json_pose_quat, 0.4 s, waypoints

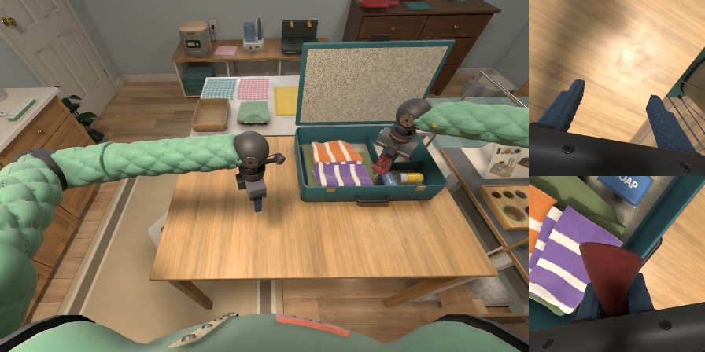R 669 -448 995, -1 0 -100, -67 -74 1, 20. L 508 14 1022, 0 0 -100, -96 -27 0, 71. Base. Head 0 52. Camera 124 -24 1620, 62 1 -79, 0 -100 -2
{"right": {"position": [0.669, -0.448, 0.995], "rotation": [0.003, 0.932, -0.361, -0.003], "gripper": 0.020}, "left": {"position": [0.508, 0.014, 1.022], "rotation": [0.002, -0.796, 0.605, 0.001], "gripper": 0.071}, "base": [0.000, 0.000, 0.000], "head": [-0.001, 0.908]}

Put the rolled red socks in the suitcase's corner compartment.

{"right": {"position": [0.780, -0.540, 0.990], "rotation": [0.004, 0.822, -0.569, -0.001], "gripper": 0.019}, "left": {"position": [0.509, 0.014, 1.021], "rotation": [0.001, -0.796, 0.605, 0.002]}}
